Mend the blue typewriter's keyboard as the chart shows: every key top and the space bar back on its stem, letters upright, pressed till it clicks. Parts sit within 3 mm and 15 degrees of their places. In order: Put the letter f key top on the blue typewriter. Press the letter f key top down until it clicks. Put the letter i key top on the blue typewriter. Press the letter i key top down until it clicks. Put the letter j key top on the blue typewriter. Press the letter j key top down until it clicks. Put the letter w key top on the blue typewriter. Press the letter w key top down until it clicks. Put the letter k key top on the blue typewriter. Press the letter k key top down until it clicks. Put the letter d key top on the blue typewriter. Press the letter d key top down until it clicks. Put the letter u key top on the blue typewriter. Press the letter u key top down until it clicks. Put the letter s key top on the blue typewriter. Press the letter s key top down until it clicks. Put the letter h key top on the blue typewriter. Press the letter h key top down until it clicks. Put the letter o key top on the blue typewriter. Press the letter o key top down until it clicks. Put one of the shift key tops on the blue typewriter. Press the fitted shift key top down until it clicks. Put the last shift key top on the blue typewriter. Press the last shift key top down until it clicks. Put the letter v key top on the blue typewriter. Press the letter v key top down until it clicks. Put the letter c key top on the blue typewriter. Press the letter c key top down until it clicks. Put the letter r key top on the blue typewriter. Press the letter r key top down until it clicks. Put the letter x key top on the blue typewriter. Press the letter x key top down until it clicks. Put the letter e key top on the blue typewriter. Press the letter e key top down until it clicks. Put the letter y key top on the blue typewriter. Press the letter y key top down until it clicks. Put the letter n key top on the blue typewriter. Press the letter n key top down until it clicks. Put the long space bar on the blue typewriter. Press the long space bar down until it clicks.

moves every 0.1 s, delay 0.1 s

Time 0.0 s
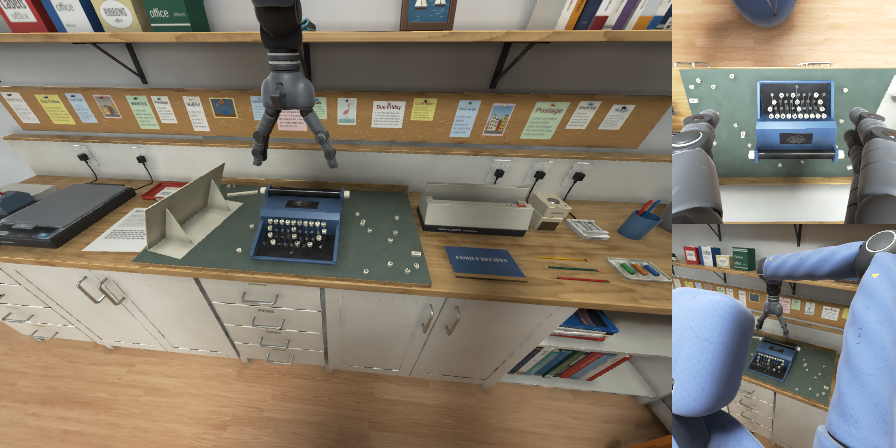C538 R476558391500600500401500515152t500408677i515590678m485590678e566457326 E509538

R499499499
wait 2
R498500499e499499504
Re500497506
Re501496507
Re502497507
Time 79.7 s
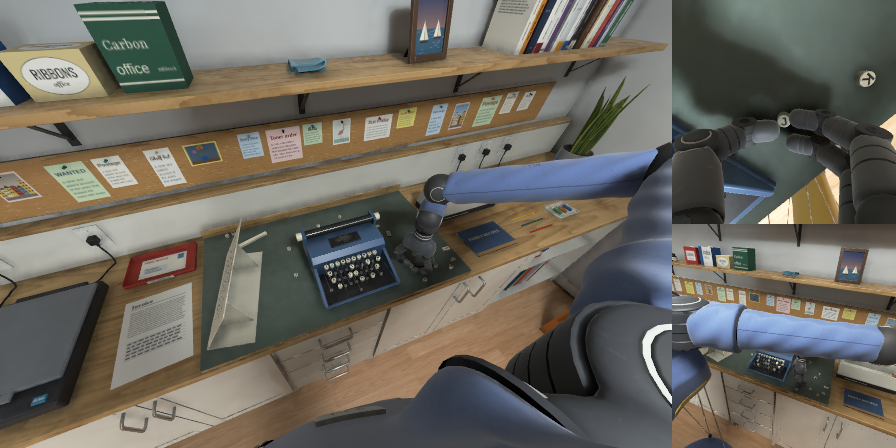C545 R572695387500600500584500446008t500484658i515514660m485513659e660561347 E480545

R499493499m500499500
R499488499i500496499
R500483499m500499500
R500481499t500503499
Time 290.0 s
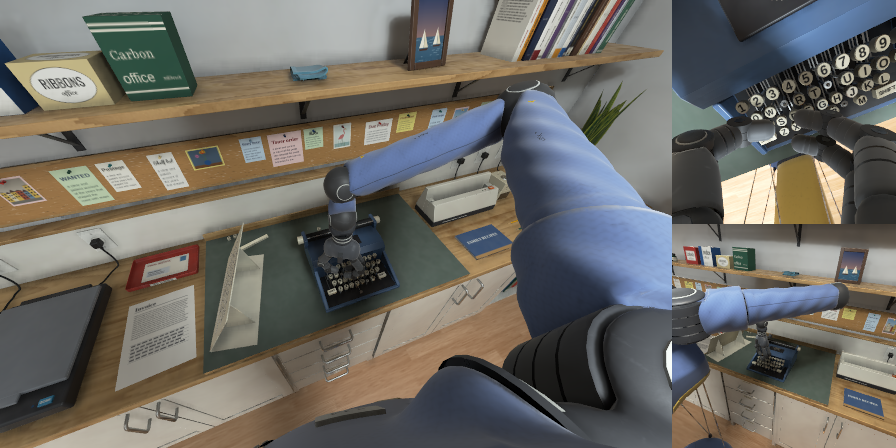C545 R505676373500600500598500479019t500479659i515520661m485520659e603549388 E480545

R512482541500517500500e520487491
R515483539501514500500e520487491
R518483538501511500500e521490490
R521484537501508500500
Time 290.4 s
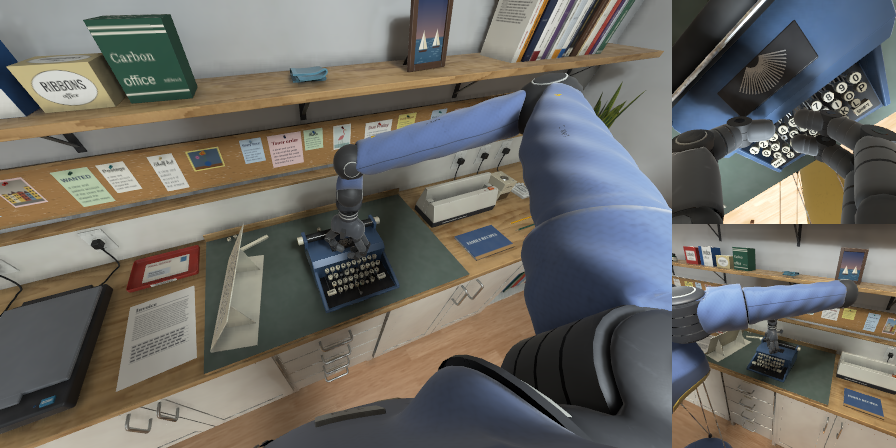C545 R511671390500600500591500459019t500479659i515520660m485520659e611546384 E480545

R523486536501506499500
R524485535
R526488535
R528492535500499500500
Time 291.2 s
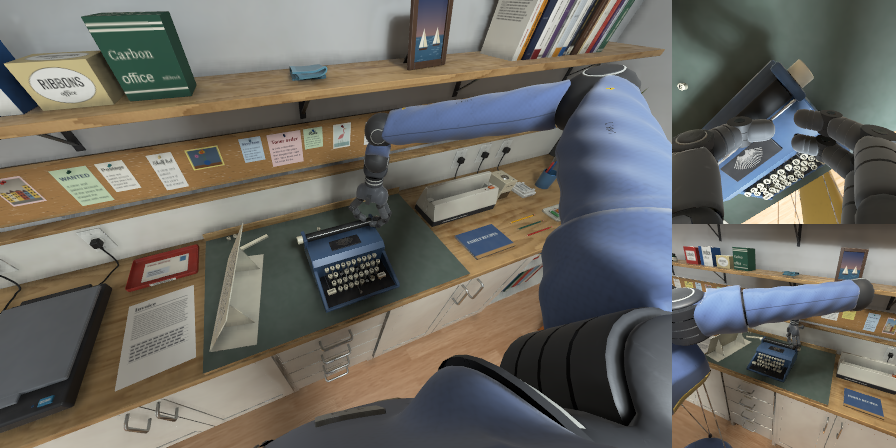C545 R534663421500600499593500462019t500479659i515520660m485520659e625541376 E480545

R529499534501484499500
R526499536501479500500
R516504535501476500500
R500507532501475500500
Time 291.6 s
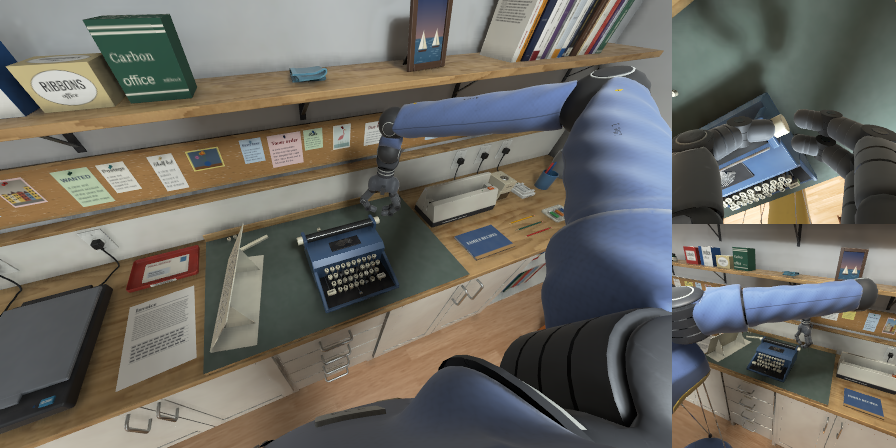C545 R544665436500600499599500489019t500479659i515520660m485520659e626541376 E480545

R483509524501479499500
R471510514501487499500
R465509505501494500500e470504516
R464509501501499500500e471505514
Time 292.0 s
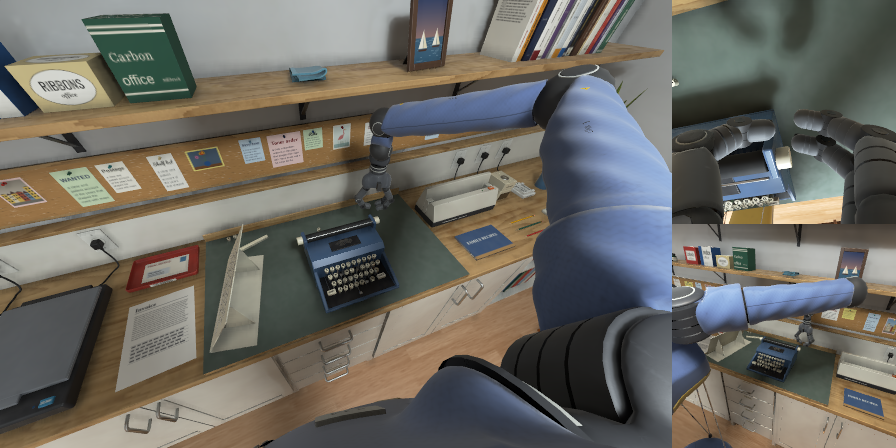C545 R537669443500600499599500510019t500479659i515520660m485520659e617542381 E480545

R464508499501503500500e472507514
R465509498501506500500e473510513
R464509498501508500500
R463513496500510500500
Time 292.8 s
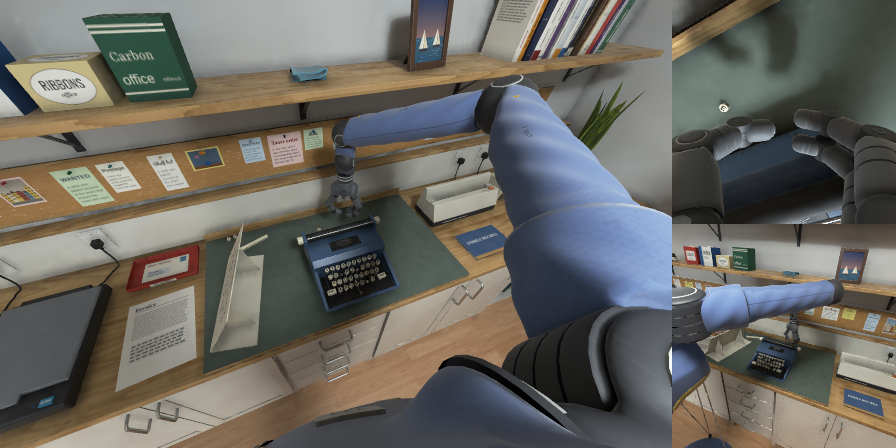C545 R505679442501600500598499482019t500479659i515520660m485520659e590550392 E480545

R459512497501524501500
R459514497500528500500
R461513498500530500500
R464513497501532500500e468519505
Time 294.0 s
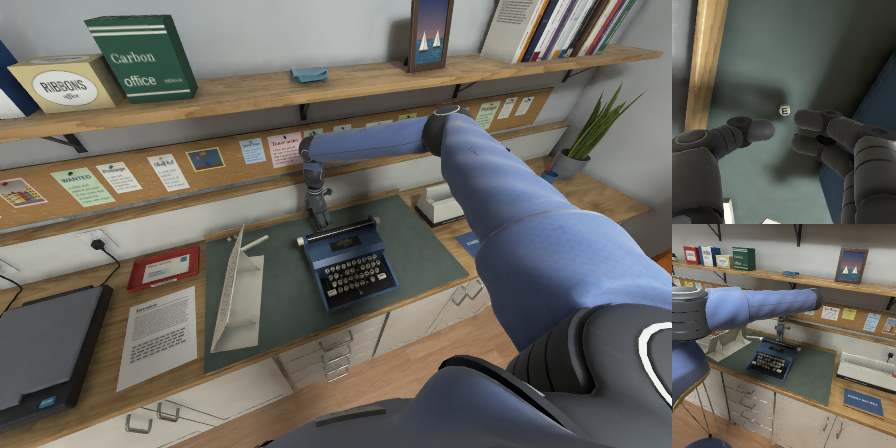C545 R479691442500600500562500422019t500479659i515520660m485520659e568565396 E480545

R499508498500501500500
R499517497500503500500
R500521497
R500517499
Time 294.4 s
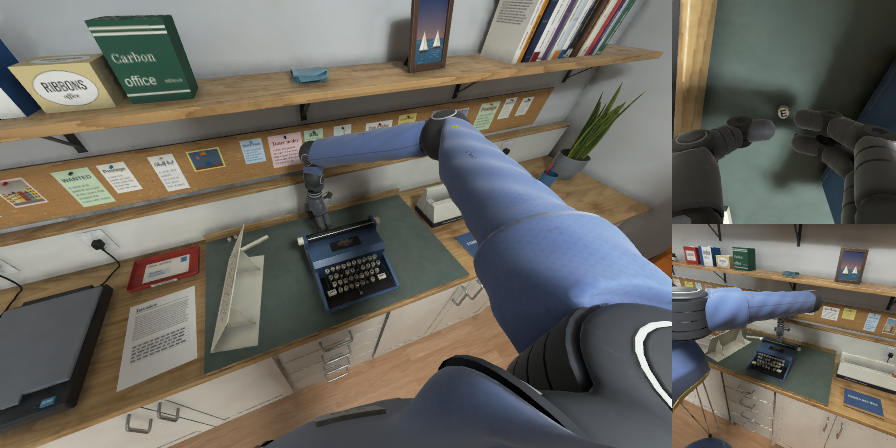C545 R479696441500600500560500420019t500479659i515520660m485520659e567567396 E480545

R500512499
R500507498
R500502498
R499500499
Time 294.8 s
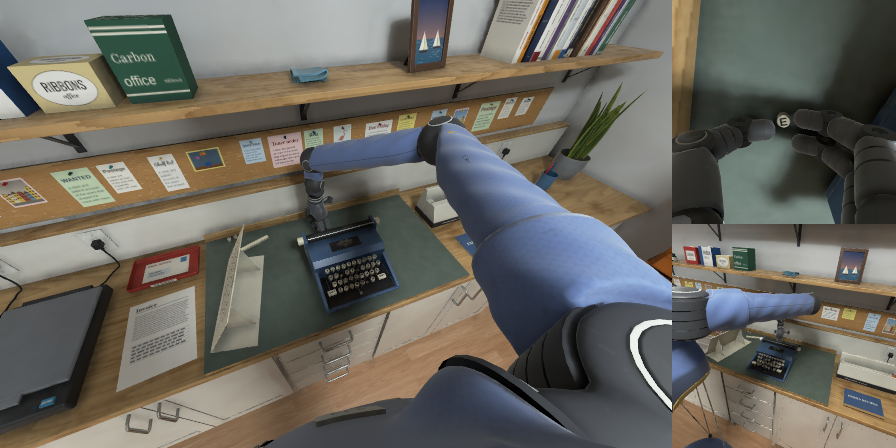C545 R479701441500600500560500420019t500479659i515520660m485520659e567571395 E480545

hold
hold
Rt500504500i500496500m500497501
Rt500505500i500495500m500496501
Ri500495500m500495500
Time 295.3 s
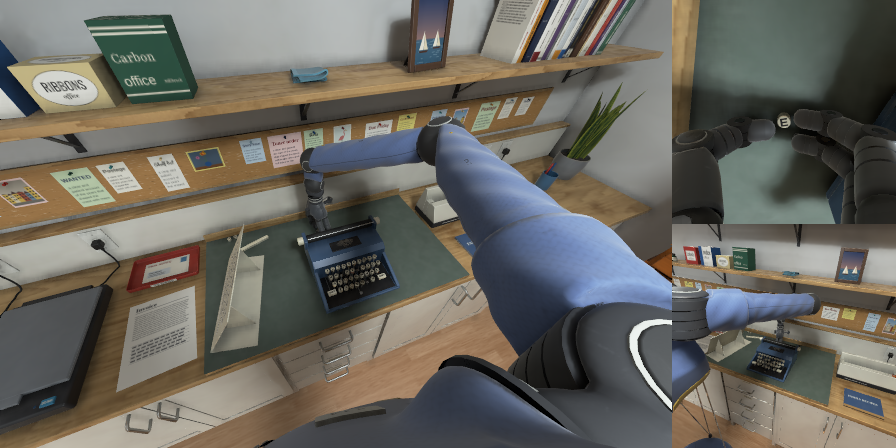C545 R479702441500600500560500420016t500480659i515518660m485519660e566571395 E480545

Rt500499500i500499500m500499500
Rt500501499i500498499m500498499
Rt500502500i500498500m500498500
Rt500501499i500499499m500499499
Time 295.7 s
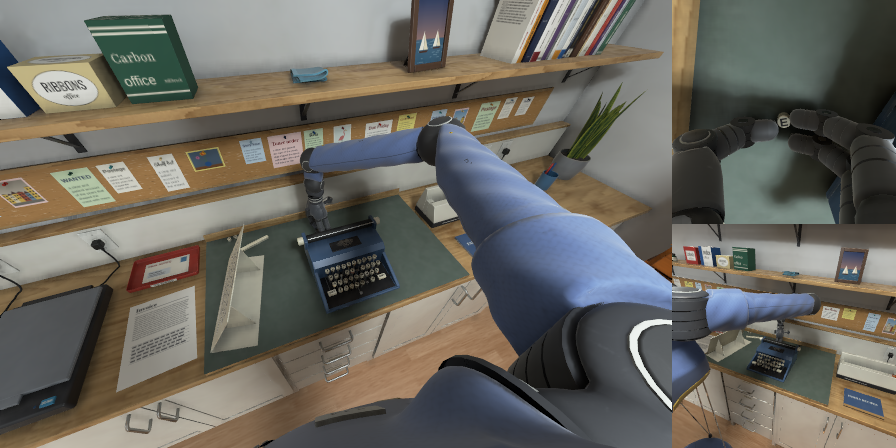C545 R479701441500600500560500420009t500483658i515515660m485515660e566571395 E480545

Rt500502499i500497499m500497499
R500498498
R500495498i500498500m500499500
R500491499m500499500
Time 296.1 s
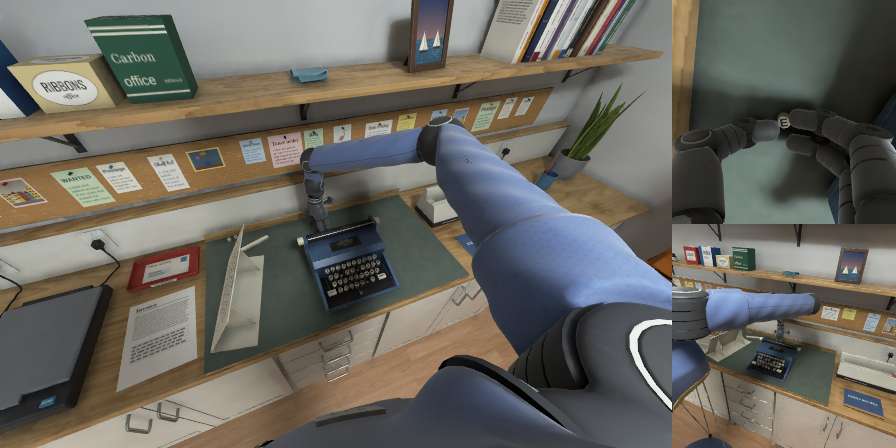C545 R479701441500600500560500420008t500484658i515514660m485513659e567571395 E480545

R499485499
R499481499i500497499
R500480498
R500484498
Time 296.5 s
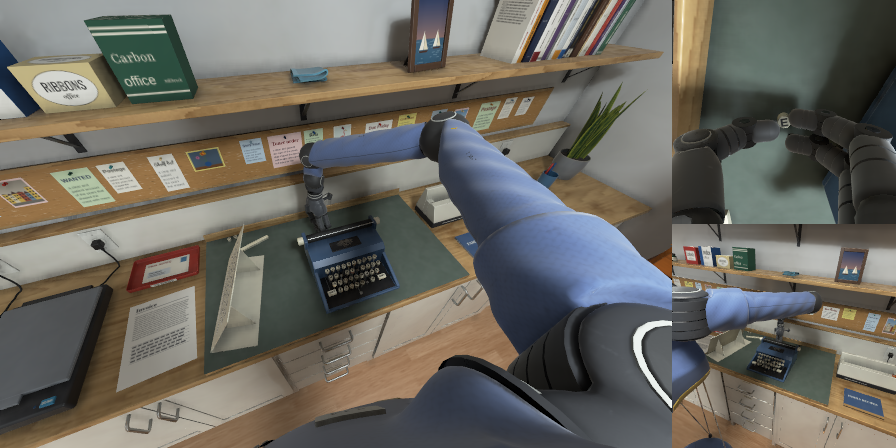C545 R479695441500600500560500420007t500484658i515514660m485512659e568569395 E480545

R499490499m500499500
Rt500502499i500497498
hold
Ri500496498
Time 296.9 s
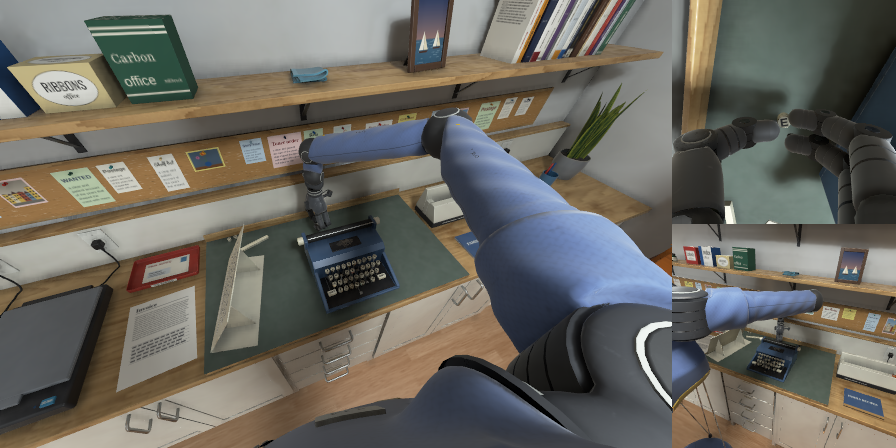C545 R479692441500600500560500420007t500484658i515514660m485512659e568567396 E480545

R502498499
R514494502500496500500
R527489505500492500500t500503499
R539485508500489500500
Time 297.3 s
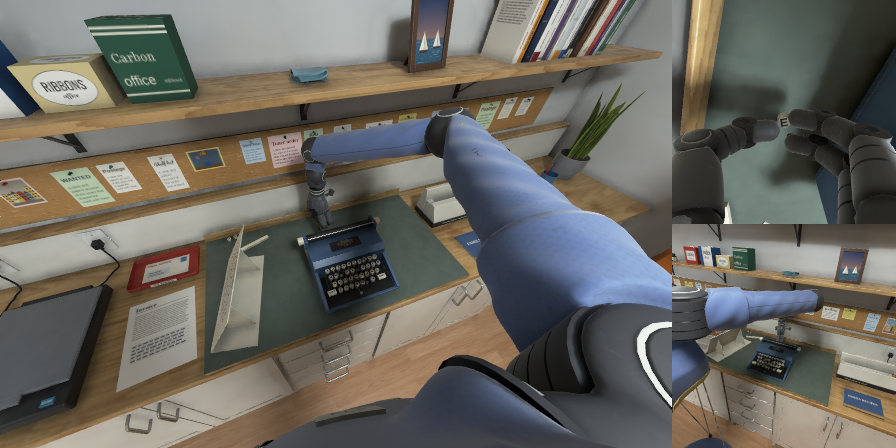C545 R484691442500600500564500423007t500484658i515514660m485512659e573565395 E480545

R545483509500488500500
R545482509500488500500m500499500e532484494
R543483508500488500500e530484493
R541484507500488500500t500502499
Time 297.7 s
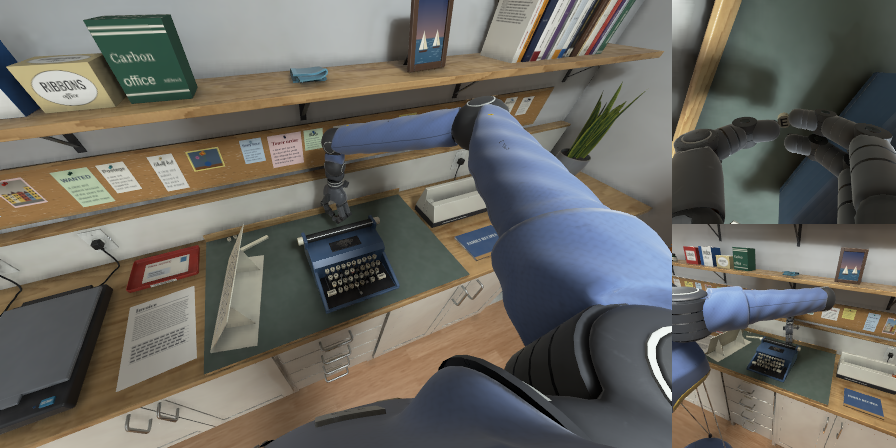C545 R503684447500600500577500436006t500484658i515514660m485511659e588558392 E480545

R540485507500489500500m500501500
R538488505500489499500i500497498
R537486506500490499500t500501500
R536487505500490500500m500501501
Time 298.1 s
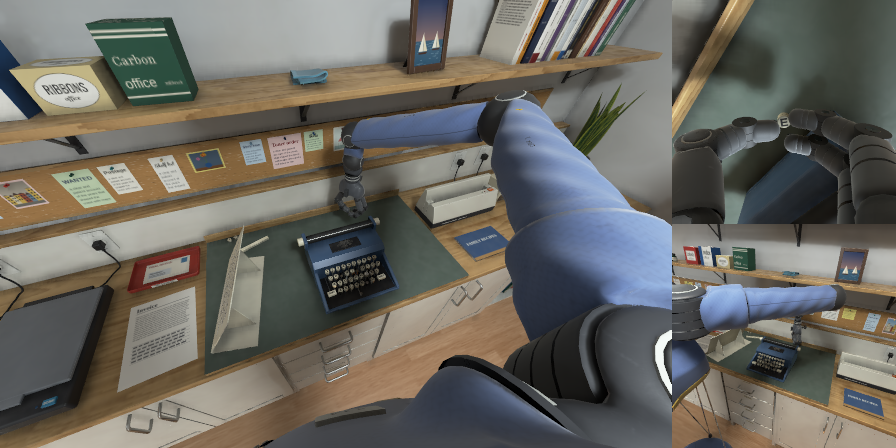C545 R519680450500600500586500449007t500484659i515514660m485512659e600554389 E480545

R536490503500490500500
R537491503500490500500t500502499i500497499
R538492502500490499500e521492490
R539492501500489499500m500499500
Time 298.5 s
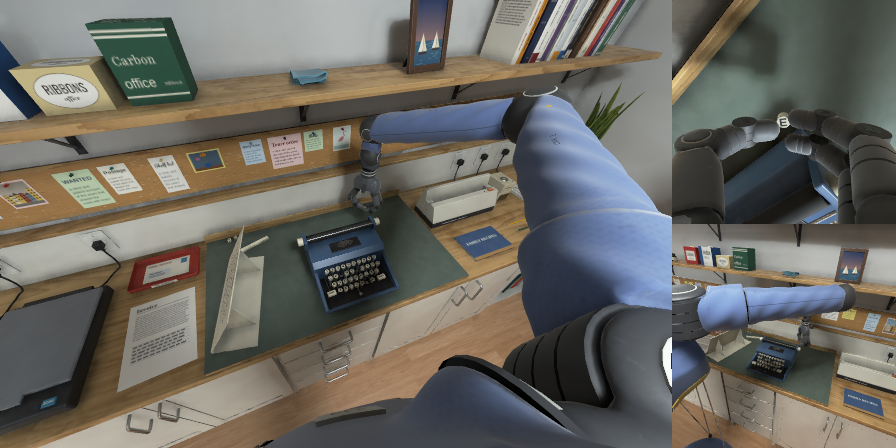C545 R535676452500600500593500462007t500483659i515514660m485512660e610550384 E480545

R540491500500489500500
R543489498500488500500
R546492492500487499500t500501499i500498499m500501500
R545491484500487499500m500501500
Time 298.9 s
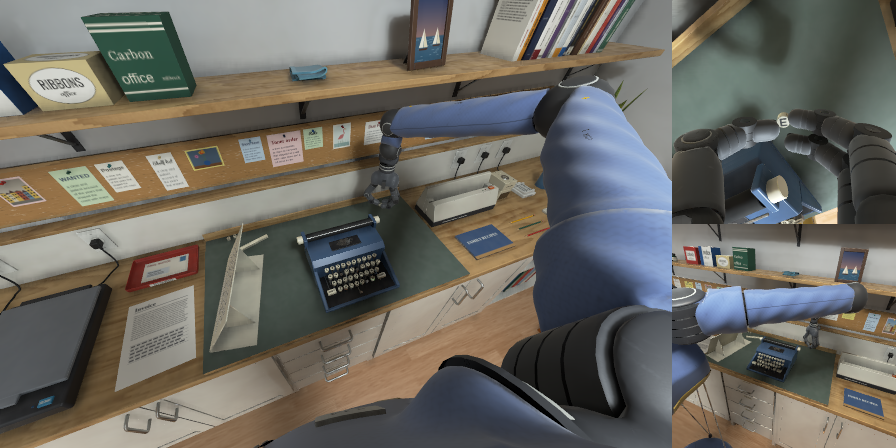C545 R553671451500600500598500480007t500483659i515514660m485512660e623546378 E480545

R541490475500486500500e536494477
R526490461500485500500
R507489450500485500500
R486491444499485499500t500502499
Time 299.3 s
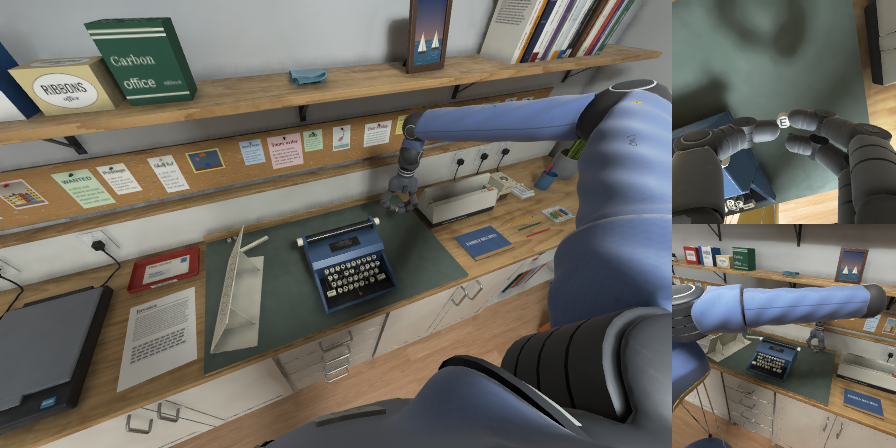C545 R564670437500600501600500501007t500483659i515514660m485512660e638545367 E480545

R472490444499486499500
R463495446499491500500e499498500
R460500449499496500500e493499506
R456504450e486502512
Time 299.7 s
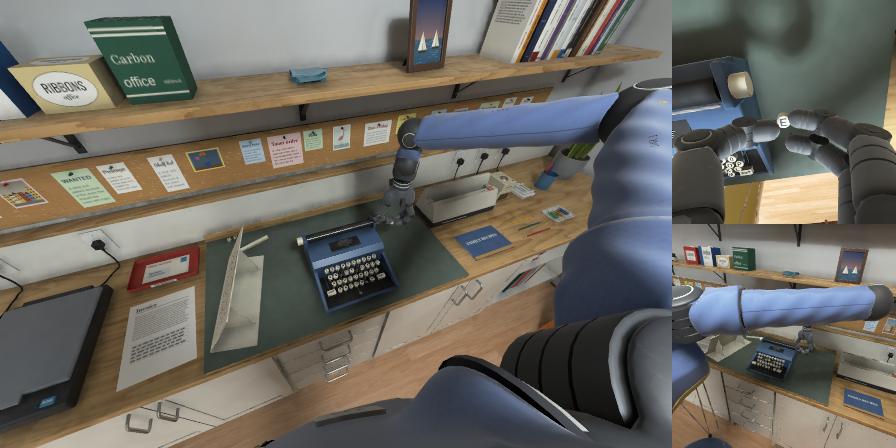C545 R551667415501600501599499515007t500484659i515514660m485512660e639544366 E480545

R454506452e480503516
R453509453e475506518
R453507455e472505519
R452507455e468506522
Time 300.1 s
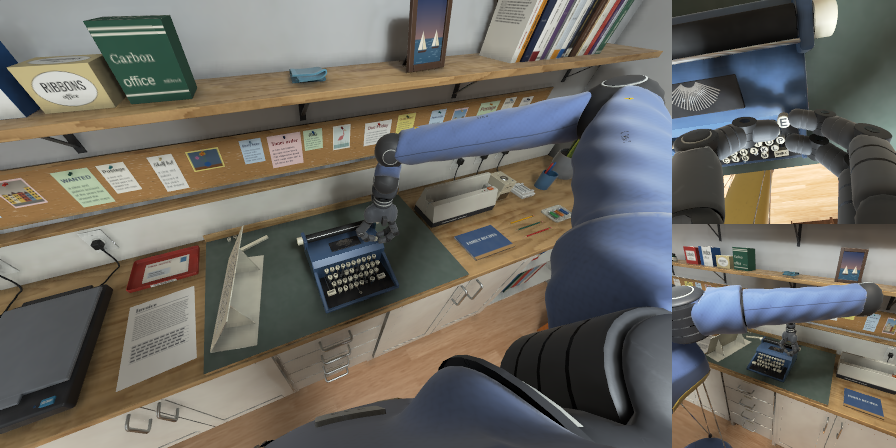C545 R532670395501600501599499515007t500484659i515514660m485512660e629543374 E480545

R452508456e463507523
R452509457e459507524
R455512459e458511522
R460511467
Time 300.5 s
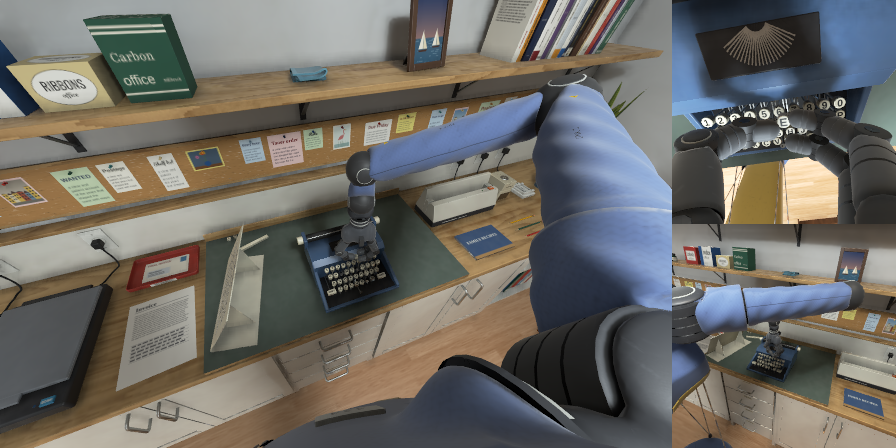C545 R513676378501600501599499515007t500484659i515514660m485512660e610548385 E480545

R471518474
R483516486
R494515493
R499509498
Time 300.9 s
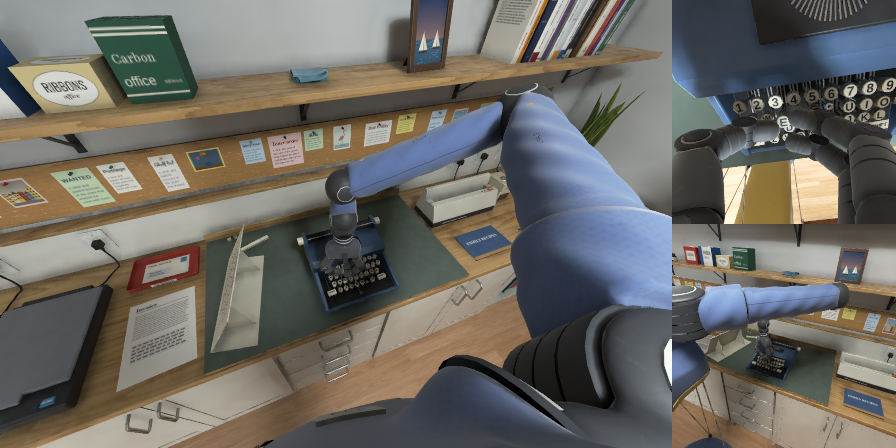C545 R506683371501600500599499515007t500484659i515514660m485512660e601553389 E480545

hold
hold
R499498499
hold
hold
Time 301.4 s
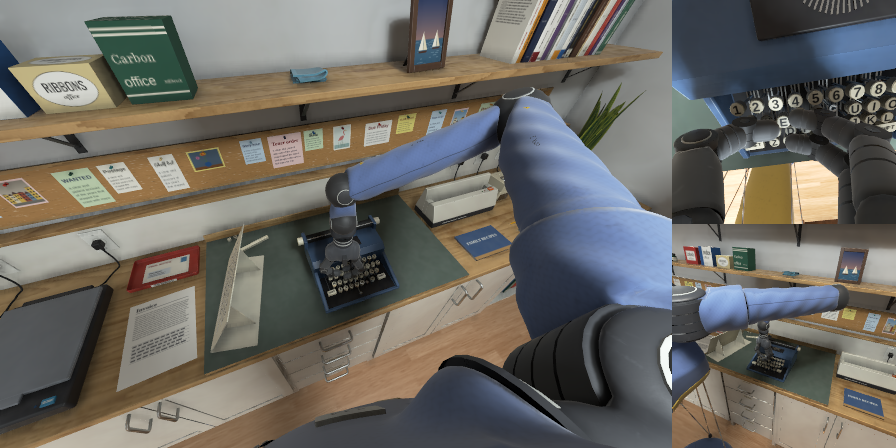C545 R505684371500600500599500515007t500484659i515514660m485512660e601554389 E480545

hold
R500498499
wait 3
R499501499
R499503499
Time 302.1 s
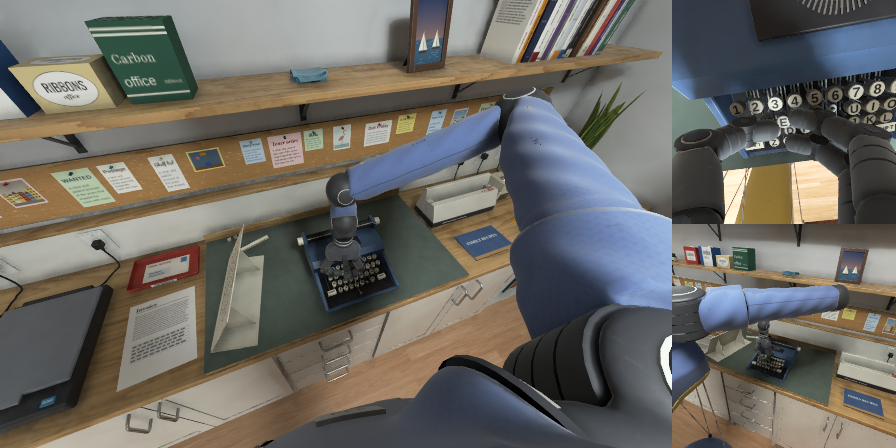C545 R505683371500600500599500515007t500484659i515514660m485512660e601554389 E480545

hold
R499500499
hold
hold
Rt500501500i500499500
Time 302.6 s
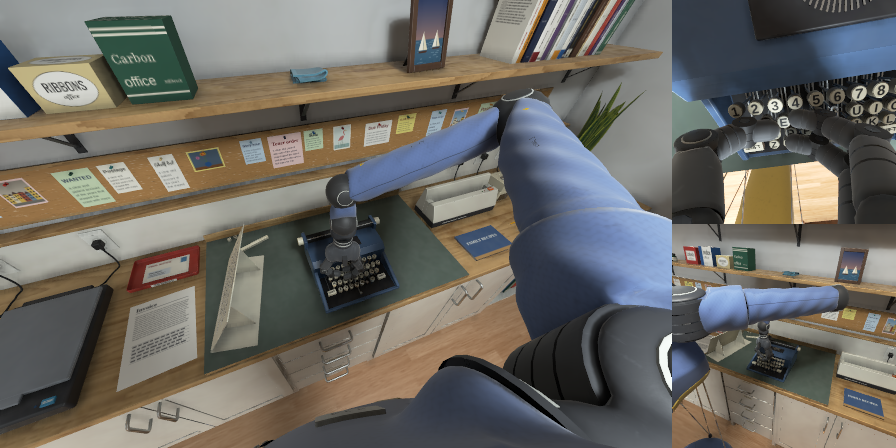C545 R505685371500600500599500515007t500484659i515514660m485512660e601554389 E480545

Rt500499500i500499500
Rt500498500i500502500m500502500
Rt500497500i500503500m500503500
Rt500496500i500505500m500505500
Rt500495500i500506500m500506500
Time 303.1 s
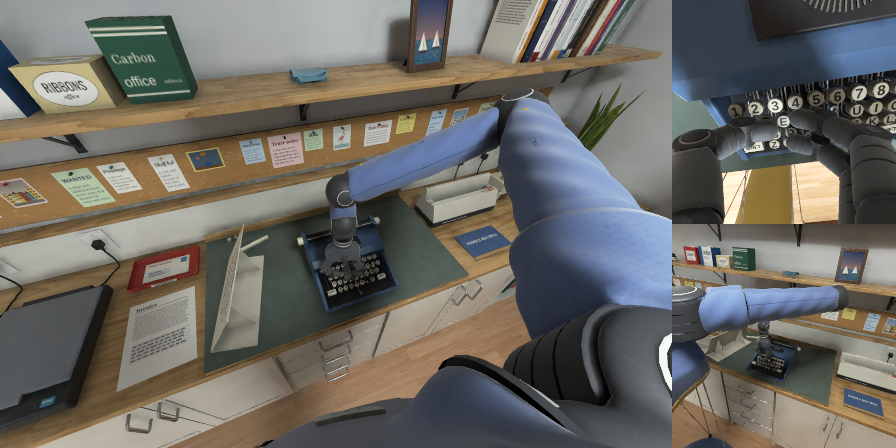C545 R505685371500600500599500515012t500481659i515516660m485515660e601554389 E480545

Ri500506500
Ri500503500
Ri500501500
hold
R497497497500500503500t500501500i500499500
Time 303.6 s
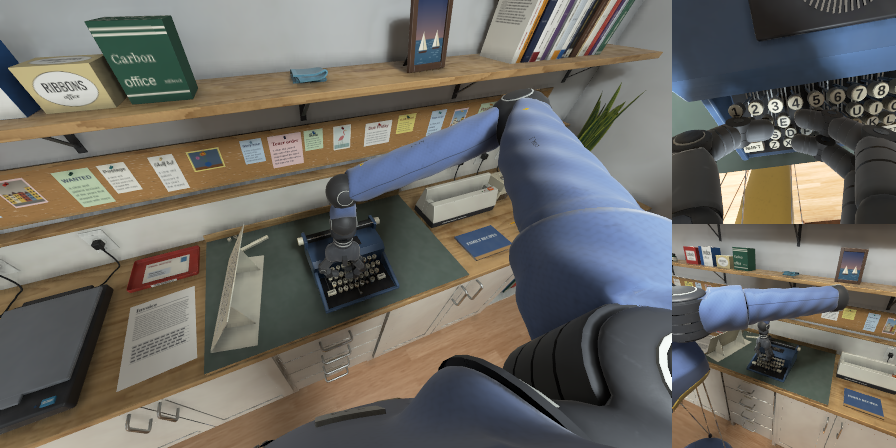C545 R505685371500600500599500515020t500477659i515521660m485520660e601554389 E480545

R492493494499500508500t500501500
R489491492499500510500
R490494492499500509500
R493501494499500506500
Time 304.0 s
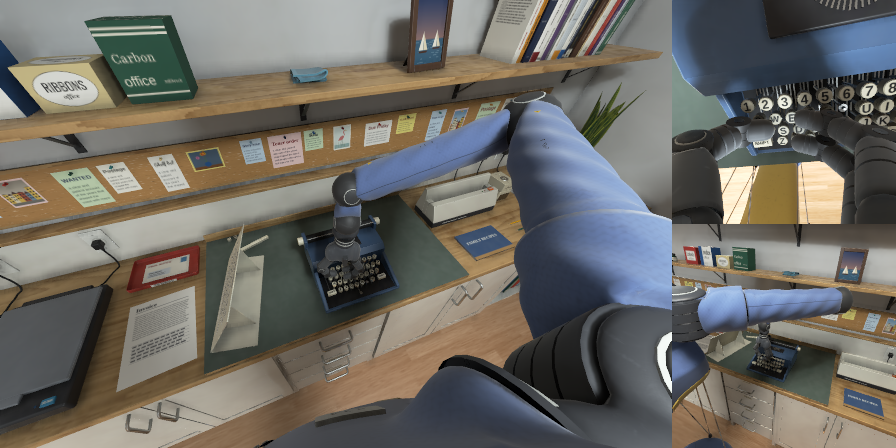C545 R502682369490600499598510515019t500478659i515520660m485520660e609556386 E480545

R496508497e507506497
R498510499
R499507499
R499501499i500502503
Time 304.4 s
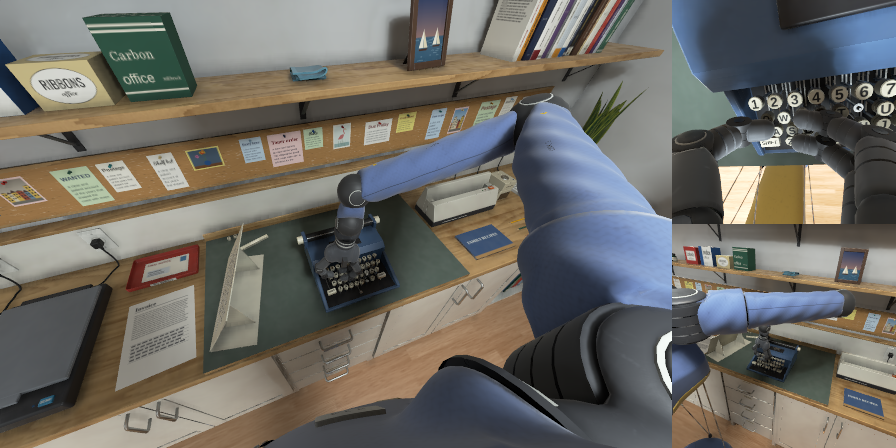C545 R500683369487599498598513514019t500478659i515519658m485520660e609555386 E480545

R499495498
R499489498500500497500i500503504
R499485498501500491500
R497485499501500490500i500500499
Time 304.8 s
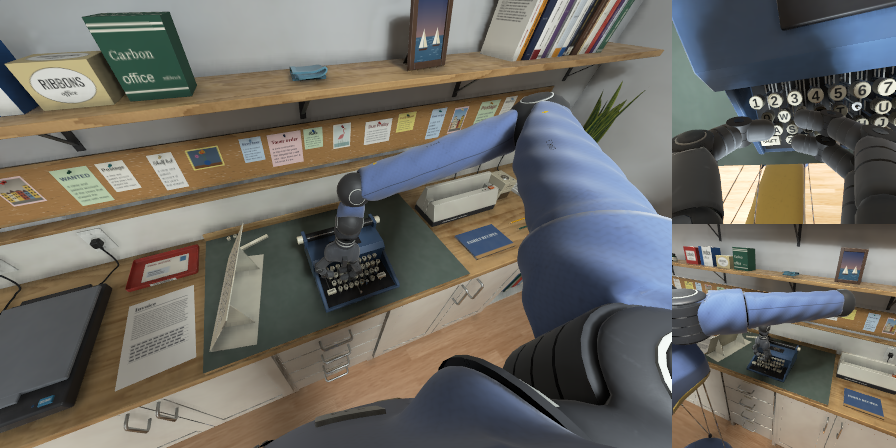C545 R500681368489599499598511514020t500478659i515521661m485520660e604553387 E480545

Ri500499499
hold
hold
hold
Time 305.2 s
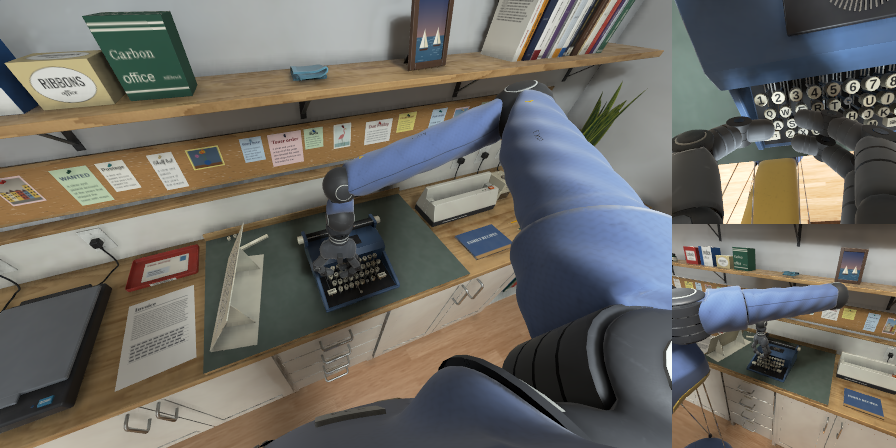C545 R501678368496600499599504514019t500478659i515520660m485520660e600550389 E480545

hold
R499498499
Re503502498
R499498498
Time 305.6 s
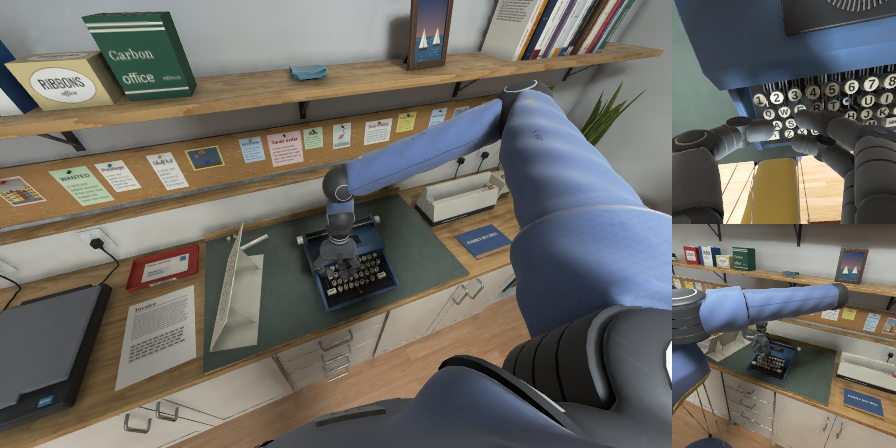C545 R500678368496600499599504514019t500478659i515520660m485520660e600550389 E480545

Re504507498
Re504506498
R500499498e505508497
Re505507497
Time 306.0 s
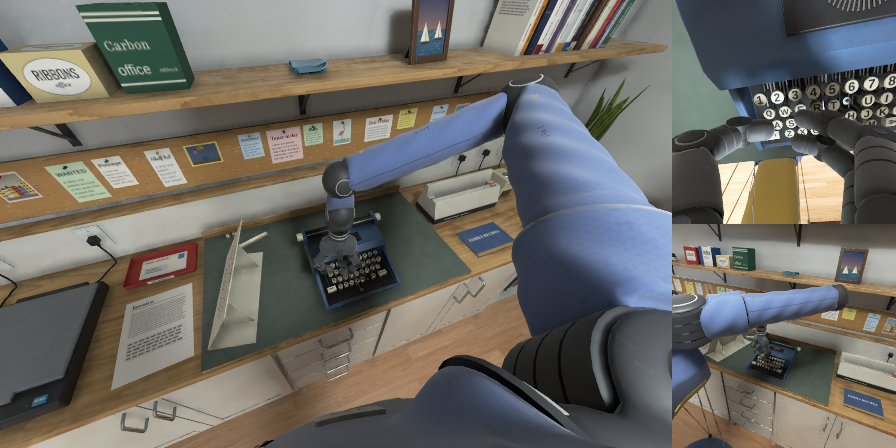C545 R500673368496600499599504514019t500478659i515520660m485520660e600547389 E480545

Re506509497
Re505508497
Re505509497
Re505508497
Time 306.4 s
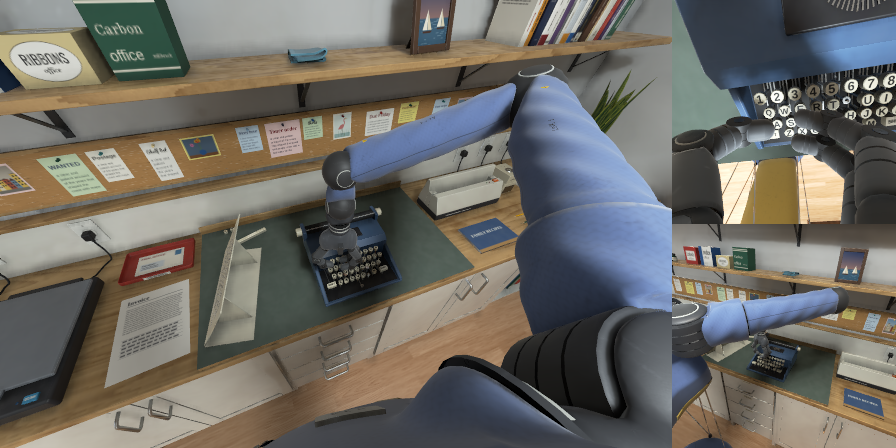C545 R500665368496600500599504514019t500478659i515520660m485520660e602542388 E480545

Re504508497
Re504508497
Re504507496
Re505509496
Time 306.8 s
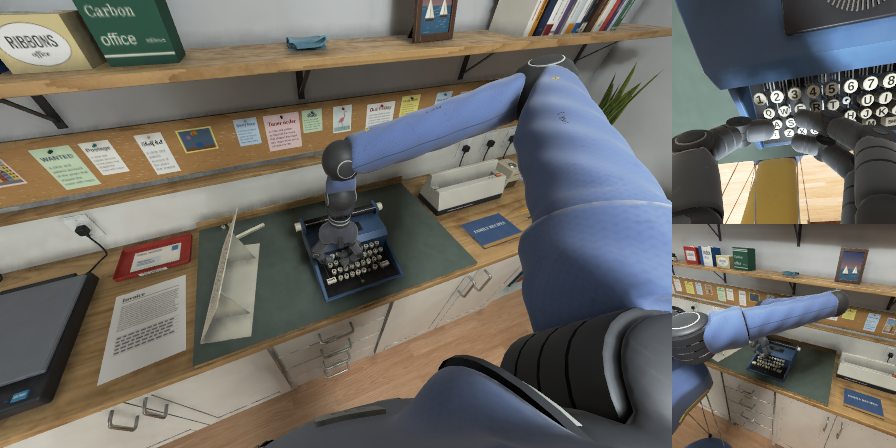C545 R500658368496600500599504515019t500478659i515520660m485520660e603538387 E480545

Re505510496
Re505509496
Re504509496
R499499499e504509496
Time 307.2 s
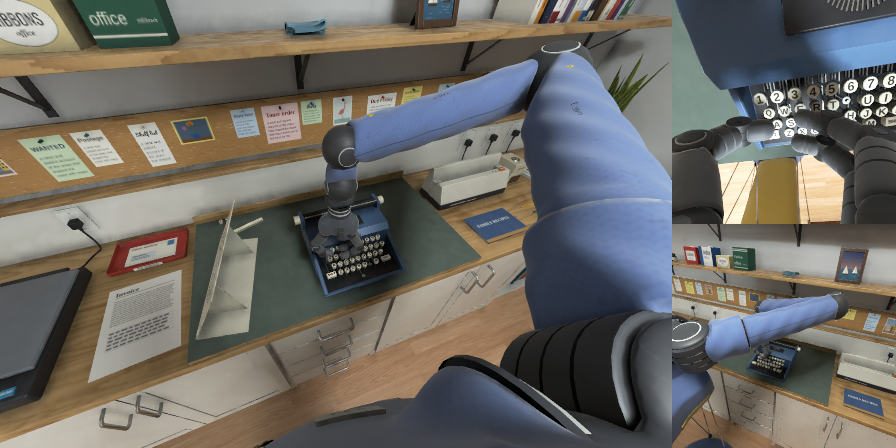C545 R500651369496600500599504514019t500478659i515520660m485520660e604533386 E480545

Re504508497
Re503506498
hold
hold
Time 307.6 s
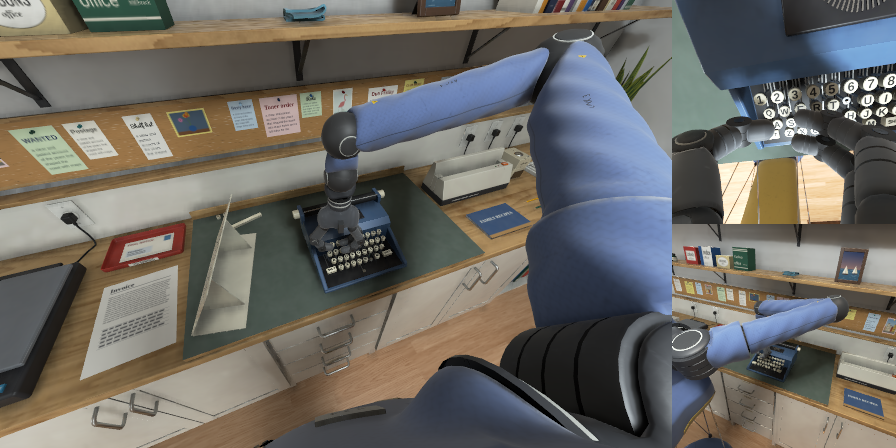C545 R500644369496600499599504514019t500478659i515520660m485520660e605529385 E480545

R500500499
hold
hold
R498498498500501499500
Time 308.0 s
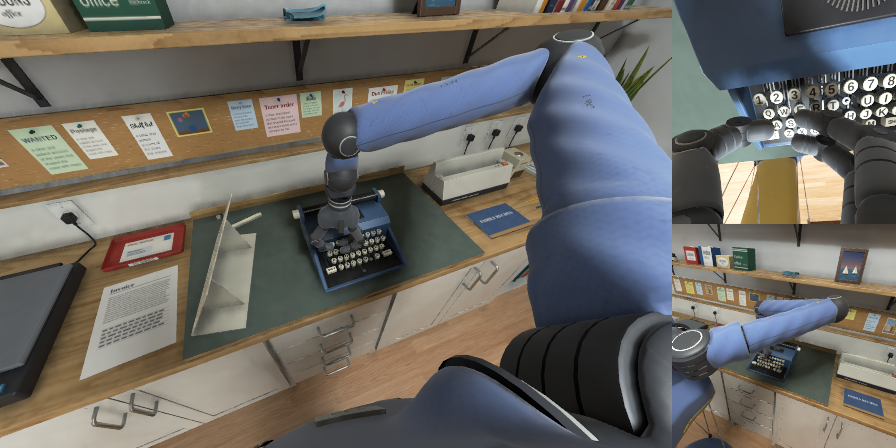C545 R501645369496600499599504514019t500478659i515520660m485520660e605530385 E480545

R493495496500508498500e485484501
R487492494501517496500e470463502
R481489492501524497500e467463502
R478489491500528499500e473477502
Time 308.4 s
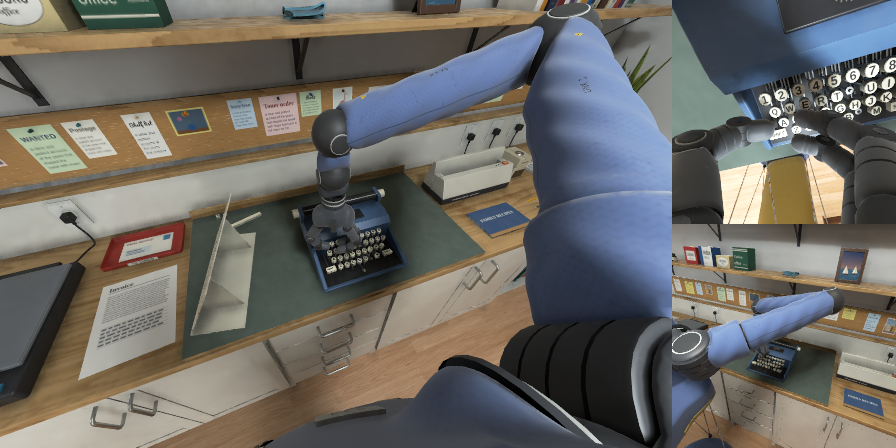C545 R496641367500600501600500493019t500478659i515520660m485520660e594517386 E480545

R475492492500532500500e476493505
R472496493500536500500e472499507
R468497493500539500500
R465497492500541500500
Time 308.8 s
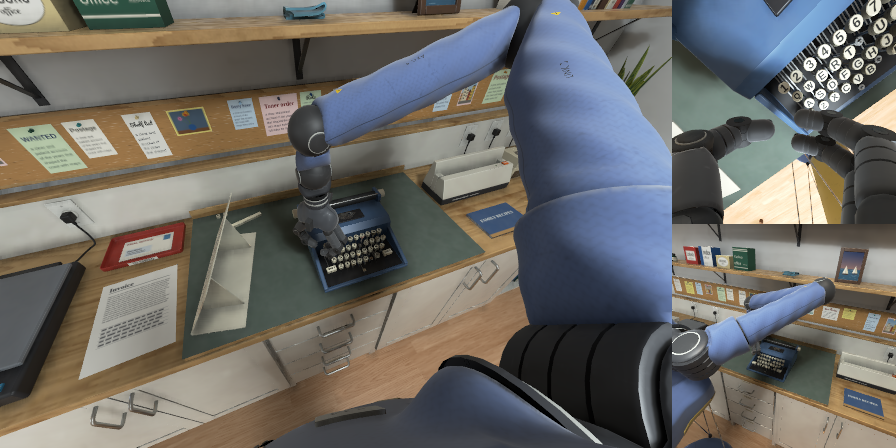C545 R485639364500600500584500445019t500478659i515520660m485520660e581514388 E480545

R464498492500543500500
R463498492500544500500e466505507
R463498495500546500500e466504506
R463498498500547500500e467503504
